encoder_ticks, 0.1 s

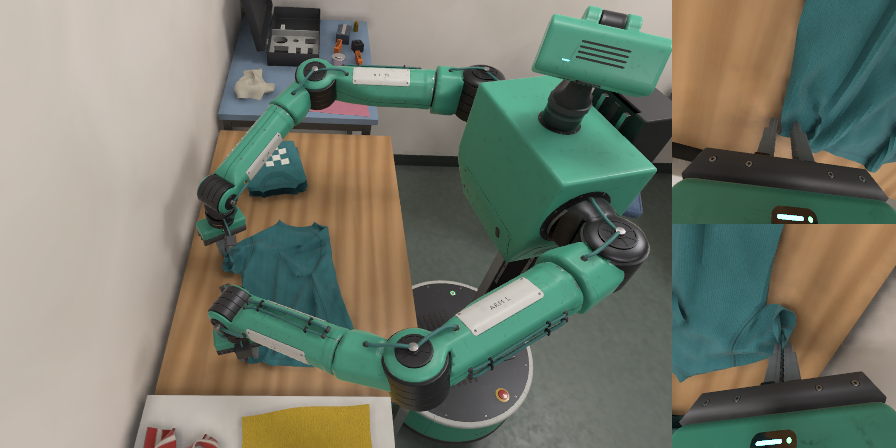R joints 89 22 -110 65 -85 68 -68, 744 -170 42, 7 0 -100, 94 34 6, 3. L joints 83 17 -103 60 93 -75 -48, 720 120 16, -5 0 -100, -100 1 5, 20. Torso joints 625. Base. Camera 684 582 999, -20 -62 -76, -97 25 5
3058,2304,800,2785,1078,2824,1276,3,2992,2245,875,2734,3112,1189,1505,20,625,0,0,2048

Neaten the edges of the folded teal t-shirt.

3058,2303,800,2784,1078,2825,1275,1,2992,2251,875,2747,3110,1190,1512,13,625,0,0,2048
